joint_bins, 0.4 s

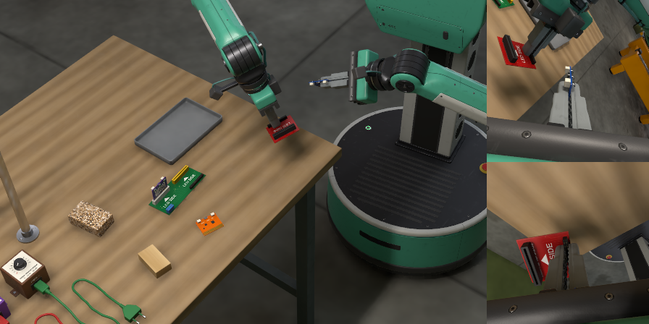R joints 98 40 -94 90 -67 86 -91, 614 -171 113, -15 27 -95, -65 -75 -11, 4. L joints 75 30 -61 108 -81 53 -156, 547 -68 220, 4 -89 -46, -74 -34 58, 1. Torso joints 494. Camera 1812 534 1427, -58 -39 -72, -50 86 -6

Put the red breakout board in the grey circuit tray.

127 144 134 150 153 121 181 0 134 125 114 138 73 116 135 0 128
